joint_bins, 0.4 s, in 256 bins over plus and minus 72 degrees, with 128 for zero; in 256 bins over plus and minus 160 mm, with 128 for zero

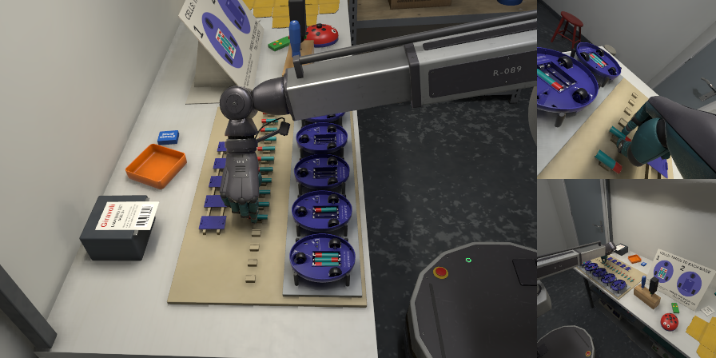R joints -1 81 201 37 -82 -94, 707 127 32, 0 -1 -100, 0 100 -1, 0, tips 16 40 122, 16 62 122, 6 34 79, -8 29 70, -17 31 61. Torso joints 689. Base. Camera 546 790 778, 13 -71 -69, -99 -8 -10

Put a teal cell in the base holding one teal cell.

127 134 92 128 124 132 1 128 130 128 128 126 128 128 128 126 128 128 127 128 128 128 128 128 128 128
